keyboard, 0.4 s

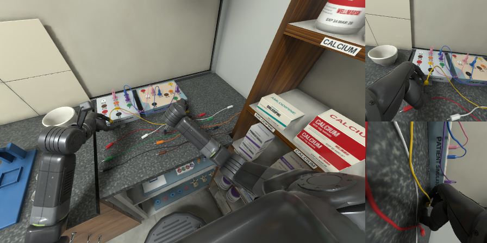R 32 527 529, 64 67 37, -52 1 86, 8, tips 17 30 107, 18 64 108, 6 44 73, -10 40 65, -21 40 58. L -287 442 381, 48 74 47, 70 0 -71, 2, tips 16 -34 106, 18 -58 108, 6 -45 64, -10 -43 56, -22 -42 51. Base. Camera 531, 0 75 66, 100 -1 0

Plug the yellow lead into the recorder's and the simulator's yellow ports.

R> f2 i3 q4 j2 x1 index 0 -1 -1 ring 0 0 1 little 0 -1 1 L> x2
